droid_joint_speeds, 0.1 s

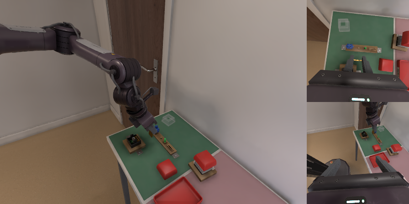R joints 17 89 -27 136 -42 20 -128, 358 -138 221, 12 75 -65, 99 -7 11, 110. L joints 77 43 -92 102 -70 -36 -25, 543 177 93, 43 8 -90, 20 -98 1, 25. Torso joints 807. Camera 373 -240 529, 32 76 -56, 93 -37 2

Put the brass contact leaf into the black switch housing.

[0.01, -0.02, 0.00, -0.01, -0.02, 0.00, 0.00, 0.00, -0.17, 0.53, -0.16, 0.79, 0.27, -0.64, 0.09, 0.86, 0.000]
